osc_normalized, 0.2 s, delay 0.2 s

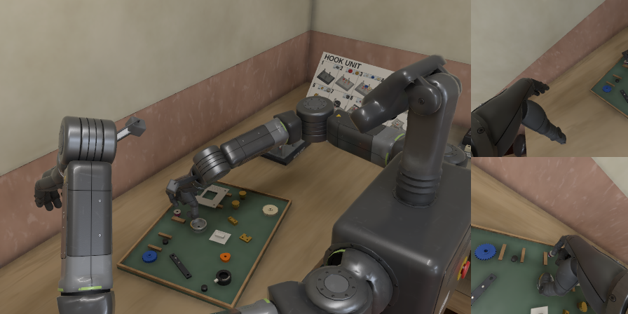R 561 18 68, 0 5 -100, 99 -14 -1, 26, tips 16 19 107, 16 76 107, 7 43 74, -10 40 66, -21 39 60. L 480 334 325, 0 0 -100, -100 0 0, 96, tips 15 12 123, 21 -106 124, 4 -106 125, -13 -107 122, -28 -104 102. Base. Camera -129 634 845, 53 -65 -55, -78 -63 -1

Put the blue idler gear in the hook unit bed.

[-0.009, 0.271, -0.019, -0.029, -0.001, -0.009, 0.45, 0.000, 0.000, 0.000, 0.000, 0.000, 0.000, 0.000, 0.000, 0.000, 0.000, 0.000, 0.000, 0.000, 0.000, 0.000, 0.000, 0.000, 0.000, 0.000, 0.000, 0.000, -1.00, 0.000, 0.000, 0.000, 0.000, 0.000, 0.000, 0.000, 0.000, 0.000, 0.000, 0.000, 0.000, 0.000, 0.000, 0.000, 0.000, 0.000, 0.000]
